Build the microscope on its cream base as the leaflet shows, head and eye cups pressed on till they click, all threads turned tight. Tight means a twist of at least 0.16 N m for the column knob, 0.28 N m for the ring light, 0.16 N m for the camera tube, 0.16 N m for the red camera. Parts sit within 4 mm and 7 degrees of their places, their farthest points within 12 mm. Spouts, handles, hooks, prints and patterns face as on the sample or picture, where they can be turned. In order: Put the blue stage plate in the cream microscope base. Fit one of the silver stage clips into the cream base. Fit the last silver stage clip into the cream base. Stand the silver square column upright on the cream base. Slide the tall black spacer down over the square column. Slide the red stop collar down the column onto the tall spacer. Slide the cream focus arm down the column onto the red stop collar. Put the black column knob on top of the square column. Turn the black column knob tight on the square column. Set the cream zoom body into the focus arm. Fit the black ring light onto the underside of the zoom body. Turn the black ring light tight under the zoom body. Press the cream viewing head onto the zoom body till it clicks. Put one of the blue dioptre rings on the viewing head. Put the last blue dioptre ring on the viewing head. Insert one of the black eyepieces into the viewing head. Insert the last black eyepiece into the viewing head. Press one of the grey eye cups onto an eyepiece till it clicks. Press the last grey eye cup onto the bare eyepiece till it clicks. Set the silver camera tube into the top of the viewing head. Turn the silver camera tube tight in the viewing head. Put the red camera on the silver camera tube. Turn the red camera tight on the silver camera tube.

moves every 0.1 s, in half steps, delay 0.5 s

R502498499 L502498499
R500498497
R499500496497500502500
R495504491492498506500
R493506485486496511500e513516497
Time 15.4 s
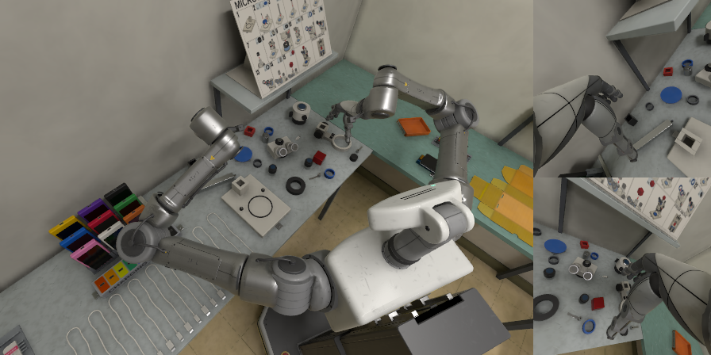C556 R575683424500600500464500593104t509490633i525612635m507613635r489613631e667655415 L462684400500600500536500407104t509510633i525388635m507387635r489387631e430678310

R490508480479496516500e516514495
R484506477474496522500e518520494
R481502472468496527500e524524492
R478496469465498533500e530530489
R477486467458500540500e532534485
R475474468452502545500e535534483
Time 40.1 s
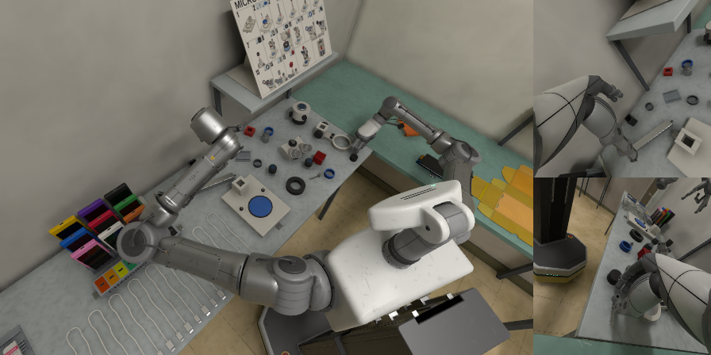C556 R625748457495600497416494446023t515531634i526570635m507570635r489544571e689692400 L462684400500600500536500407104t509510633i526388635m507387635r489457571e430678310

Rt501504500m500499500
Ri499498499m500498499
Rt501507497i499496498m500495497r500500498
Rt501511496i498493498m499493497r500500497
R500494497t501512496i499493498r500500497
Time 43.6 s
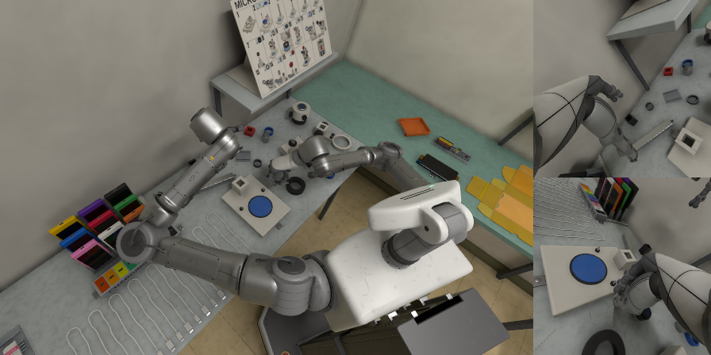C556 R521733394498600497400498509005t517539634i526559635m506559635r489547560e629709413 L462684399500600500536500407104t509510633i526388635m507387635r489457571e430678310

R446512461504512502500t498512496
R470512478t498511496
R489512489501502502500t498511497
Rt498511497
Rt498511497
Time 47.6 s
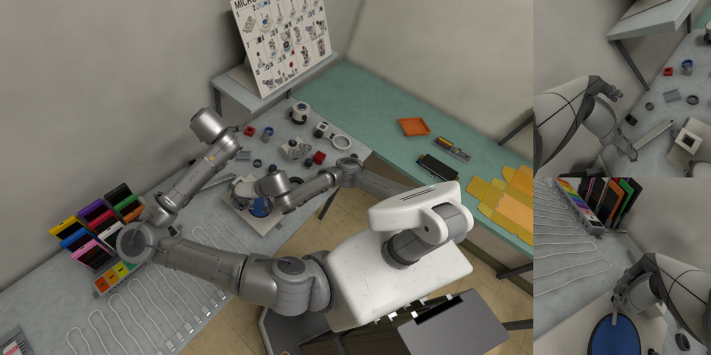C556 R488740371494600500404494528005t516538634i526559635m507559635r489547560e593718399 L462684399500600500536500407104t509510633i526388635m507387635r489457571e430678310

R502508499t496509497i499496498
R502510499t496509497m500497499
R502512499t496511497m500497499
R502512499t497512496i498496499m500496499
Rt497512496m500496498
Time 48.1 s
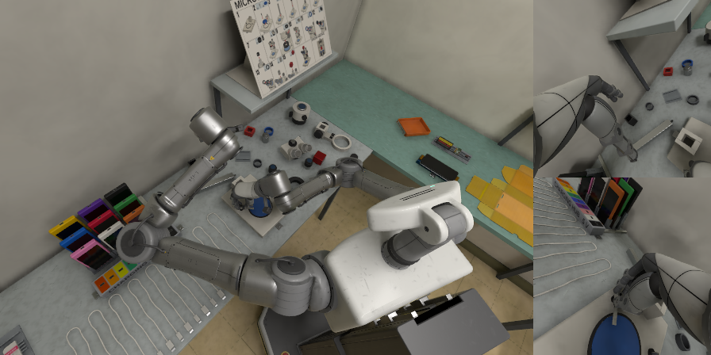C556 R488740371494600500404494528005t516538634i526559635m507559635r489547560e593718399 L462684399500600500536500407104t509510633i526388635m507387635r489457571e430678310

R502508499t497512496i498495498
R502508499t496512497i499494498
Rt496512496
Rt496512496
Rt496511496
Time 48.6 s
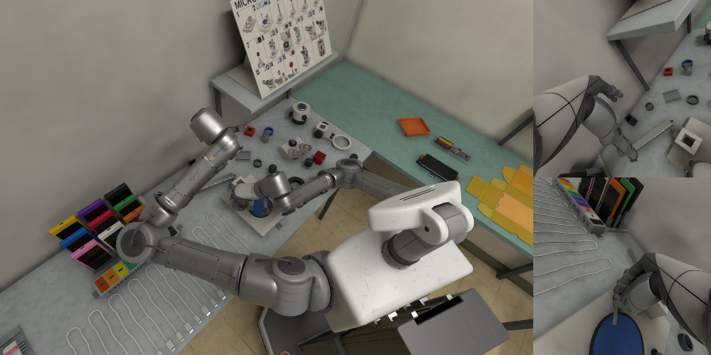C556 R488742371494600500404494528005t516538634i526559635m507559635r489547560e593719399 L462684399500600500536500407104t509510633i526388635m507387635r489457571e430678310

Rt496511496
Rt496512496
R502506499t498506498i499497499m500498499
R502502499t500501500i500501500m500500501
R502500499500500500500t500499500m500501500
Ri500501500
R504496499t500499500i500501500m500501499
R504486499t500499500i500502500m500502500
R509472505500502500500t500497500i500503500m500503500
R521460514499504498500t499494500i500509500m500508500r500498503e506474518
R539456528498508497500t499493500i499511500m500509500r500499505
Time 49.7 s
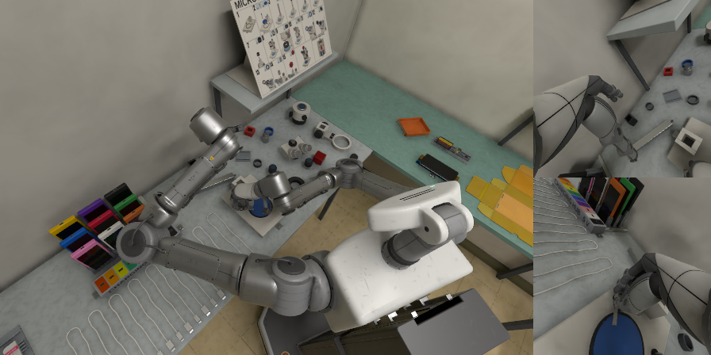C556 R488742371494600500404495528007t516537634i526560635m507560636r489547560e593719399 L462684399500600500536500407104t509510633i526388635m507387635r489457571e430678310

R558460546499512496500i499508500r500499506
R573470557498514494500t500499500r500499506
R580480564496518495500r500499505
R583490567496520495500r500498504
R583500567498518494500
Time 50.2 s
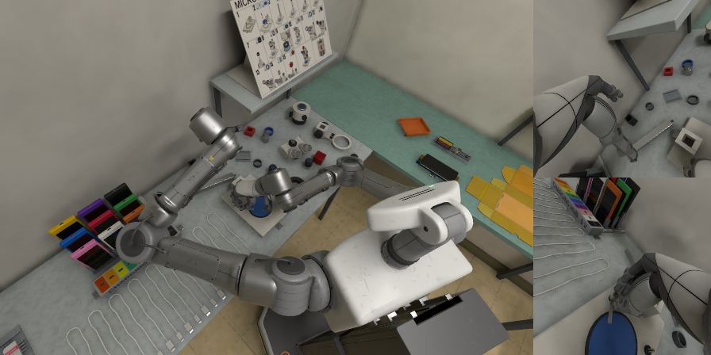C556 R489739372495600500404495528012t516535634i526563636m507563635r489547560e594716401 L462684399500600500536500407104t509510633i526388635m507387635r489457571e430678310

R580502570499518496500
R579498573499520496500r500500501
R578488571498518494500e572482517
R576476568495516494500e566472520
R579472563496516495500e568472516
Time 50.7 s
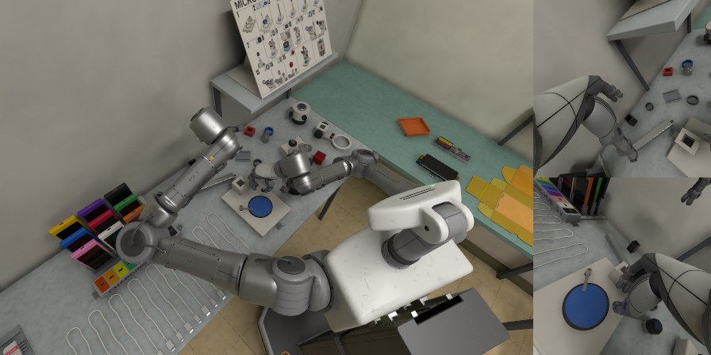C556 R507731386498600498409499541026t515530634i525572636m507571635r489544569e610714408 L462684399500600500536500407104t509510633i526388635m507387635r489457571e430678310

R584472556499516496500
R591482546500518497500
R597500533503518500500
R598518522505516504500
R595536512508516504500
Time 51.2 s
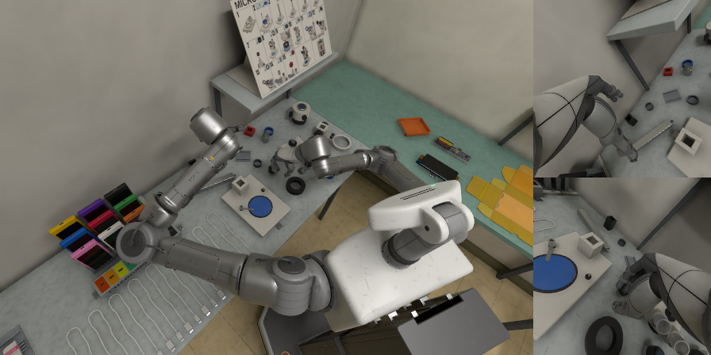C556 R530729407502600495418504557026t515530634i525572636m507572635r489543571e630711412 L462684399500600500536500407104t509510633i526388635m507387635r489457571e430678310

R589550504508516504500
R582556497509514505500
R565550495509512505500
R545538493507508502500
R523524494504504499500
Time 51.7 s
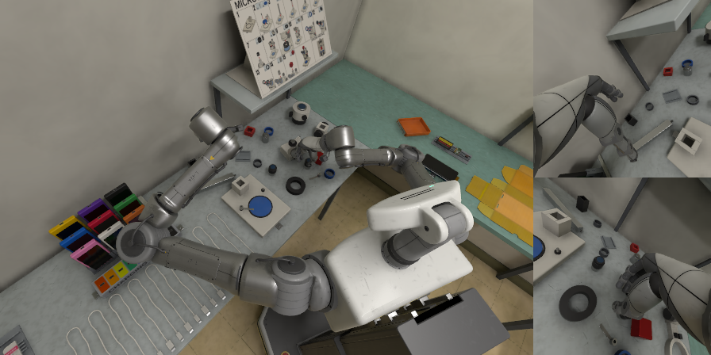C556 R554727418501600496428503569026t515530634i525572636m507572635r489543572e654710410 L462684399500600500536500407104t509510633i526388635m507387635r489457571e430678310

R509510498502502499500
hold
hold
hold
hold
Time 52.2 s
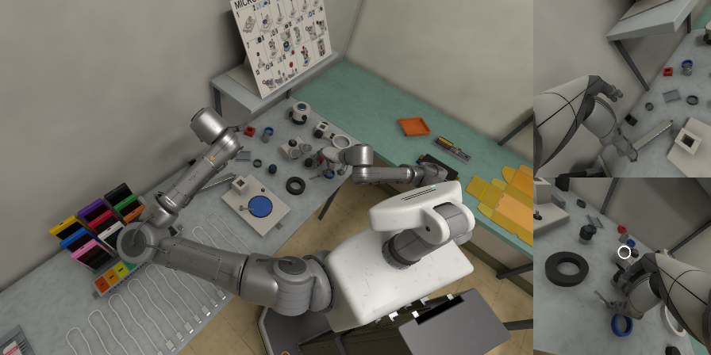C556 R573740419496600504437495577026t515530634i525572636m507572635r489543572e676719396 L462684399500600500536500407104t509510633i526388635m507387635r489457571e430678310

hold
R500498497
hold
R500500497
hold
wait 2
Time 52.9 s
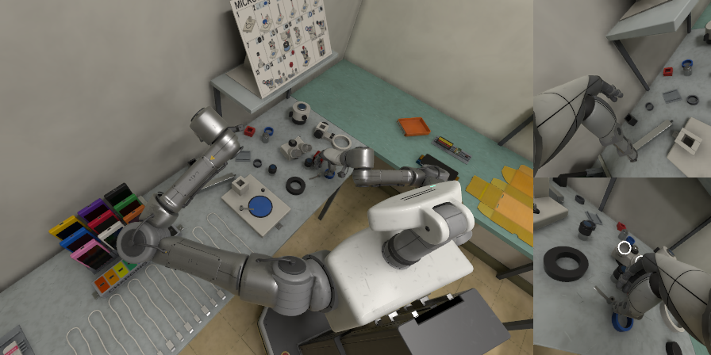C556 R574741418497600504437494578026t515530634i525572636m507572635r489543572e677719395 L462684399500600500536500407104t509510633i526388635m507387635r489457571e430678310

R499504498
R499514498
R500524500
R500530500t500501500i500498500m500498500
R500530500t501504500i500495500m500495500
R500526500i500495500
R502516499t501504500i500494500m500495500
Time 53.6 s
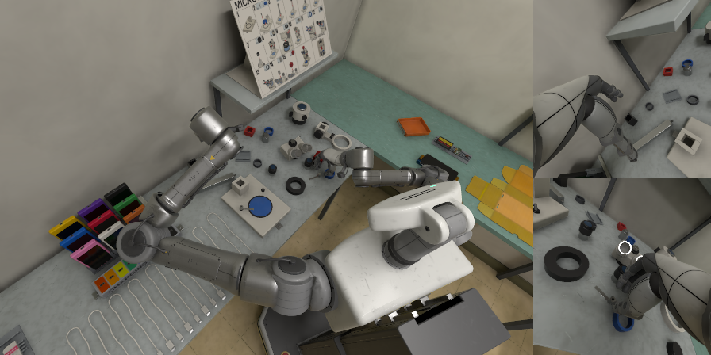C556 R574742418497600504437495578026t515530634i525572636m507572635r489543572e676720395 L462684399500600500536500407104t509510633i526388635m507387635r489457571e430678310

R500508497t500503500i500494500m500495500
Rt500503501i500494500m500495500
Rt500503501m500495500
Rt501504500i500497500m500497500
Rt500503499i500498499
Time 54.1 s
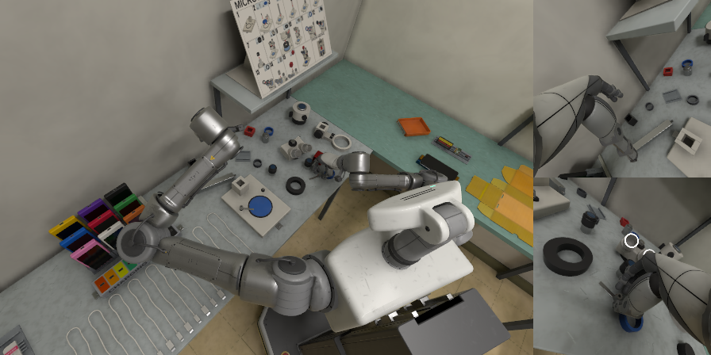C556 R573749419497600504437495578019t516533634i525568636m507568635r489543572e677724392 L462684399500600500536500407104t509510633i526388635m507387635r489457571e430678310

Rt501508497i500496498m500497498r500500498
Rt501512496i499495498m499494497r500500497
Rt501513496m499494497r500500497
R502492499t501511497i499495499m499493497r500500497
R502484499t500511497r500500497
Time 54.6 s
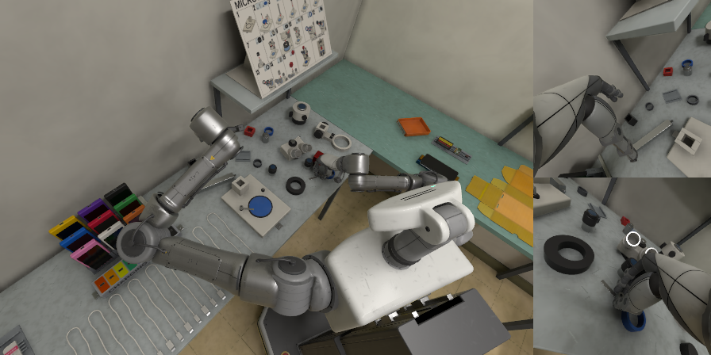C556 R573750419497600504437495578009t516536635i525561636m507561636r489543572e677724391 L462684399500600500536500407104t509510633i526388635m507387635r489457571e430678310

R500472497498498501500t500510497i499494498r500500497
R498462494497494500500t500511497r500500497
R491460489494486499500t500511496i499495498r500501497
R485466487489478499500t500511496i499496498r500501497
R478478484488472497500t500511496r500501497
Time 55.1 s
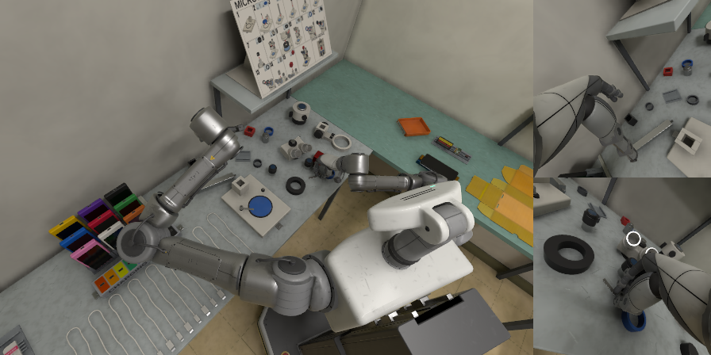C556 R573750419497600504437495578005t517539634i525559635m506561635r489543568e677724391 L462684399500600500536500407104t509510633i526388635m507387635r489457571e430678310

R471486485486468495500t500511497r500501498
R460492488488466497500t500511497e470468533
R451494493489464499500t500510497r500502499
R440496498492464499500t500511497
R430498501496464501500t500511497
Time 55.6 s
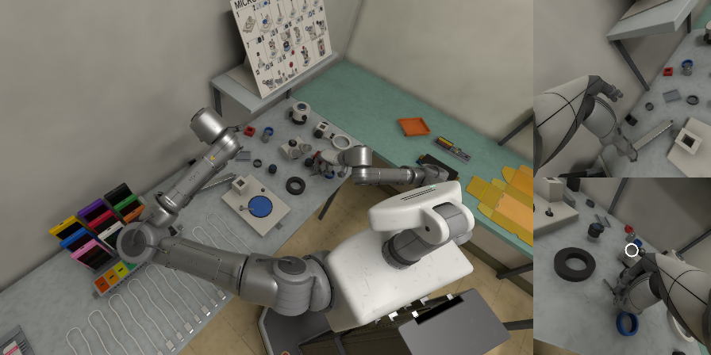C556 R571742417497600499430498571004t517539634i526558635m506561635r489544563e676718397 L462684399500600500536500407104t509510633i526388635m507387635r489457571e430678310

R418498503501464504500t499511497
R413496499505462506500t499511496
R418492486506462508500t499511496
R427486468506464508500t499511496
R436482451506464508500t499510497
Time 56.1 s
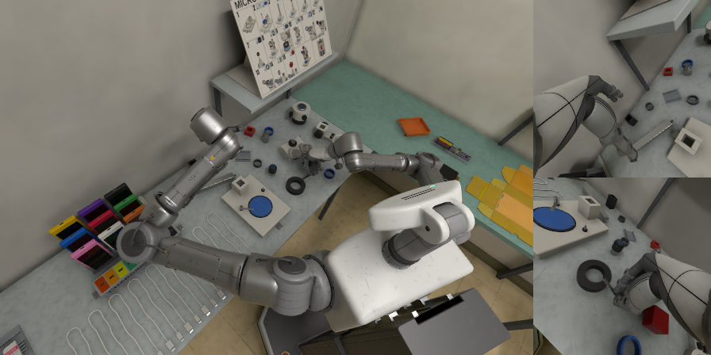C556 R560740414502599489411507545004t517539634i526558635m506561635r489546561e667711406 L462684399500600500536500407104t509510633i526388635m507387635r489457571e430678310

R443480443505464506500t499510497
R445480442504464505500t499510497
R443482446504464505500t499511497
R438484452504464505500t499511497
R435490459502464506500t499511497
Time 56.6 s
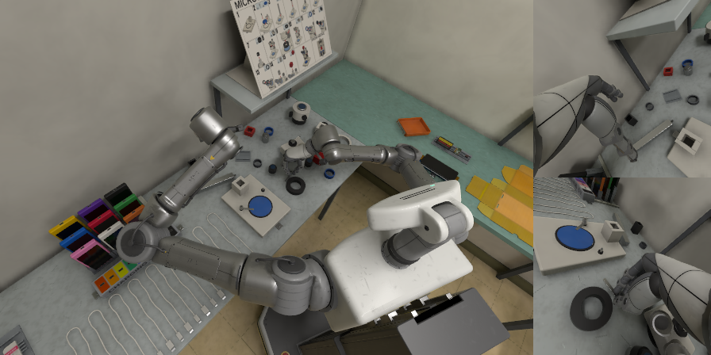C556 R539739413502600492401503515004t517539634i526558635m506561635r489547560e647709412 L462684400500600500536500407104t509510633i526388635m507387635r489457571e430678310

R442498471503470508500t499511496
R454504483503478508500t498511496
R474510490501488504500t498511496
R491510495500496503500t498510497
R499506498t498510497
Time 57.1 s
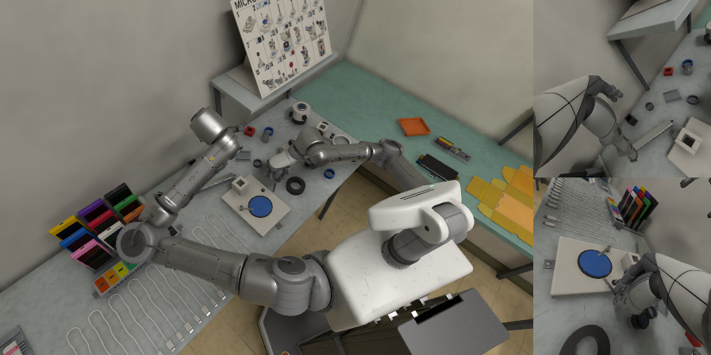C556 R521734398500600497403499477004t517539634i526558635m506561635r489547560e629705415 L462684399500600500536500407104t509510633i526388635m507387635r489457571e430678310

Rt498510497
Rt498511497
Rt498511496
Rt498511496
Rt498511496
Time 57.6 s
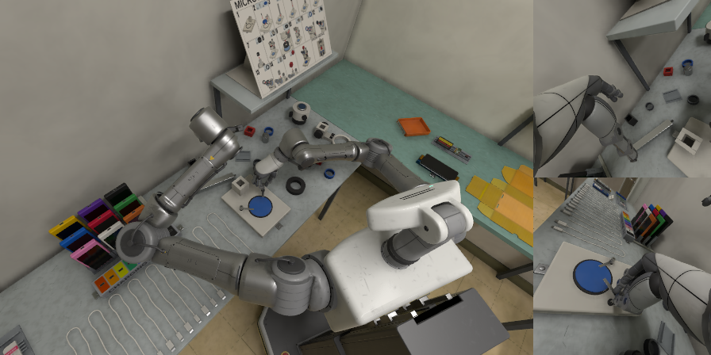C556 R510735393496600498408496461004t517539634i526558635m506561635r489547560e619705414 L462684399500600500536500407104t509510633i526388635m507387635r489457571e430678310

R504496499t498510497
Rt498510497
R504498499t497510497
Rt497511497
Rt497511497
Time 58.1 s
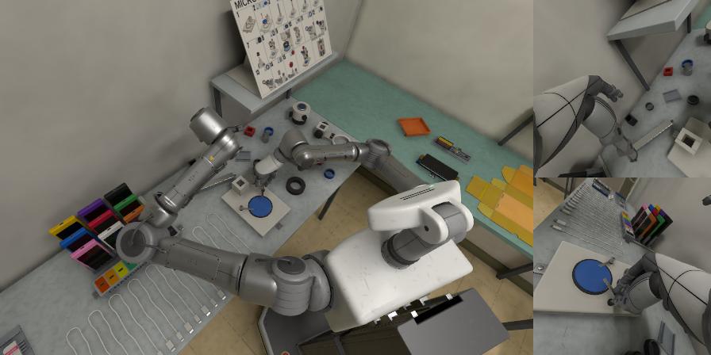C556 R509736393496600498408495461004t517539634i526558635m506561635r489547560e619706414 L462684399500600500536500407104t509510633i526388635m507387635r489457571e430678310

Rt497511496
Rt497511496
Rt497511496
Rt497510497
Rt497510497
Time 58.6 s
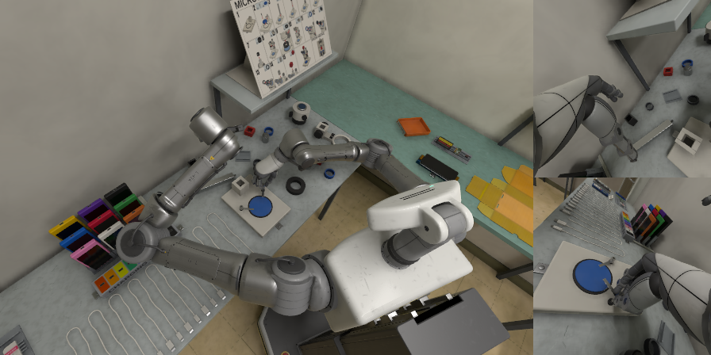C556 R510736393496600498408495461004t517539634i526558634m506560635r489547560e619706414 L462684399500600500536500407104t509510633i526388635m507387635r489457571e430678310

Rt497510497
Rt497511496
Rt497511496
R502498499500498500500t497511496
R503500498501496502500t496510497
